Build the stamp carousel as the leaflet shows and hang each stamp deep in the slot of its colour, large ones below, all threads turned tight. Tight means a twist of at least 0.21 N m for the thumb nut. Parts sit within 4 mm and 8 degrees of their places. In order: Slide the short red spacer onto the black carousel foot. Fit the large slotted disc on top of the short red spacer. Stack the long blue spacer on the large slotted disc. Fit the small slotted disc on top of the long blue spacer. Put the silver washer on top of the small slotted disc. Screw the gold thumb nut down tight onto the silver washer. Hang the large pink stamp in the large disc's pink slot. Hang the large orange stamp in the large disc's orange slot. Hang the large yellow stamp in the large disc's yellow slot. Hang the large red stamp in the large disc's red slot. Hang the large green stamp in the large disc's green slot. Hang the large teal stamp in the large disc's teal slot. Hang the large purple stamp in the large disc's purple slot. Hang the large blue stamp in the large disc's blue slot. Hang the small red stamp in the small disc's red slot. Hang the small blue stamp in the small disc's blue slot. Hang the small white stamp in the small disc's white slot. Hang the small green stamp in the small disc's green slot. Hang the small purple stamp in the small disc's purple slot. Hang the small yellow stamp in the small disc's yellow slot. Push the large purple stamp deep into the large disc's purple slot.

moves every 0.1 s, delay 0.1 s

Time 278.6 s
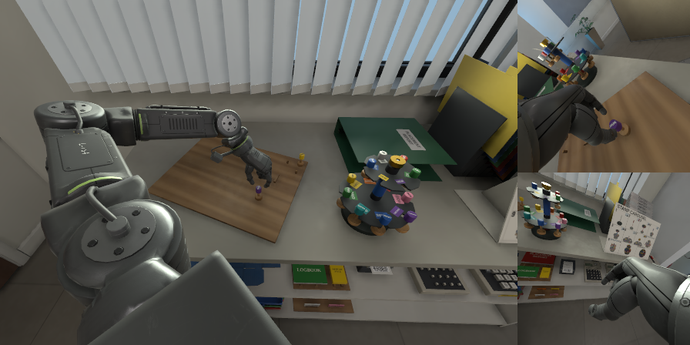C545 R618589233478596515556500583026t513513604i513566606m505537562r492534556l482533550e591554137 L499621357500600500405500531016t512481604i512440605m506464562r492466555l482467550e418556330 E549545

L500513499t500496500i500505500
Lt500496500i500505500
Lt500496500i501505500
Lt500496500i501505500
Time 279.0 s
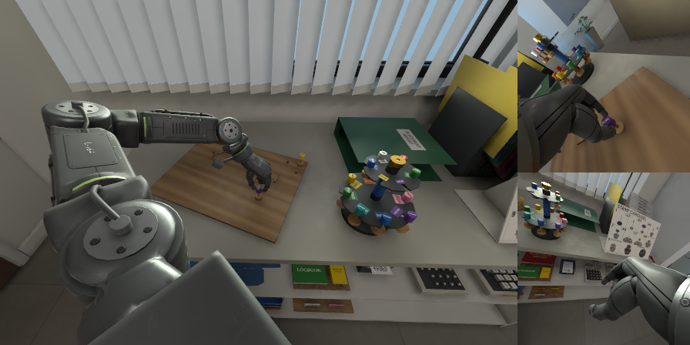C545 R618589233478596515556500583026t513513604i513566606m505537562r492534556l482533550e591554136 L499625357500600500405500531009t513476605i513446605m506464562r492466555l482467550e419556330 E549545

Lt500495500i501505500
Lt500497499i500503499
Lt500495498i500505498m500500498r500500498l500500498
Lt501495498m500500497
